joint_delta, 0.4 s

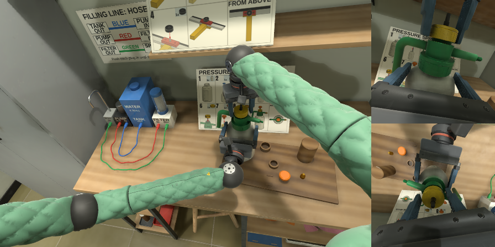R joints 66 49 -74 94 74 -89 19, 824 -316 268, 0 0 -100, -41 91 0, 60. L joints 31 -9 -64 70 -66 -62 -92, 821 -315 183, 100 -1 1, -1 -100 0, 105. Torso joints 940. Base. Camera 276 -404 842, 59 35 -73, 31 -93 -19

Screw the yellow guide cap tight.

R526503464498518516002500 L499500501500502500500485
